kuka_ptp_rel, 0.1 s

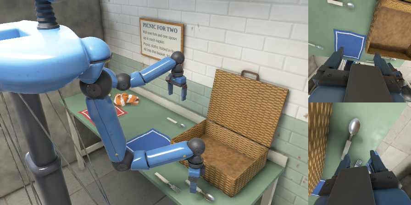R joints 37 4 101 0 -105 18, 382 -442 902, 0 0 -100, -81 -58 0, 63. L joints -29 58 57 0 -115 29, 633 -86 1155, 0 0 -100, 0 -100 0, 94. Torso joints 775. Base. Camera -274 -946 1772, 57 67 -47, 75 -66 -3

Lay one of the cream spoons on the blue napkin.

R: PTP_REL {A1 -0.39, A2 0.34, A3 -0.56, A4 -0.08, A5 -0.03, A6 4.19}
R: GRIP(60.0)
